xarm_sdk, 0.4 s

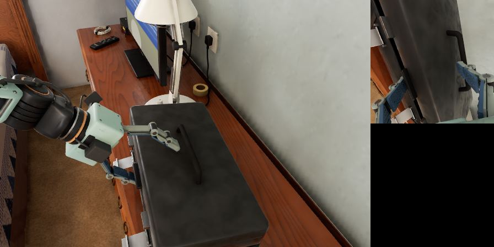R 398 539 952, 71 -7 -70, 70 -8 71, 111. Camera 297 124 1421, 29 71 -64, 93 -37 2
arm.set_servo_cartesian([397.5, 539.4, 952.1, 134.8, -0.4, 84.3])
arm.set_gripper_position(686)

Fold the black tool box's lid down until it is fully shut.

arm.set_servo_cartesian([389.8, 539.6, 932.7, 134.8, -0.2, 84.1])
arm.set_gripper_position(685)
